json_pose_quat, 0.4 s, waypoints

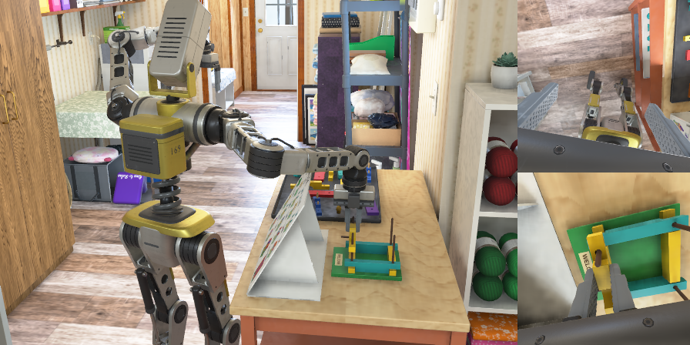R 98 -578 104, 0 0 -100, 37 -93 0, 17. L 381 134 403, 0 0 -100, 0 -100 0, 110. Base. Camera -1282 -1118 797, 80 49 -34, 52 -86 -3
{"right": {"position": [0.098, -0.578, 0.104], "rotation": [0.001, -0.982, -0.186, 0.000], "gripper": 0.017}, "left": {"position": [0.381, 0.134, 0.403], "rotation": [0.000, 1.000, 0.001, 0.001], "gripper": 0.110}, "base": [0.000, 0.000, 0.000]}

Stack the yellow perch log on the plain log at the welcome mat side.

{"right": {"position": [0.098, -0.579, 0.070], "rotation": [-0.001, -0.982, -0.191, 0.000], "gripper": 0.000}, "base": [-0.001, 0.000, 0.000]}
